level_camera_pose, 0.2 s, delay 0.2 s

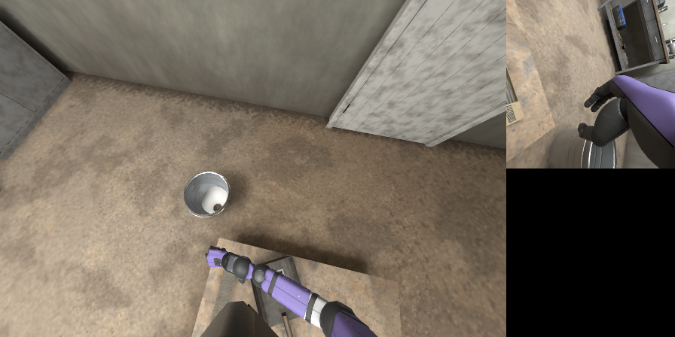R -173 914 -79, -13 91 39, -97 -3 -25, 30, tips 15 25 122, 24 70 123, 6 70 122, -9 32 78, -19 32 71. Base. Camera 1081, 0 93 36, 100 0 0
R457728230487591539403497475030t500500500i500500500m500500500r500500500l500500500 B500500500

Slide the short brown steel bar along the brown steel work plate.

Rt500501500 B438610388
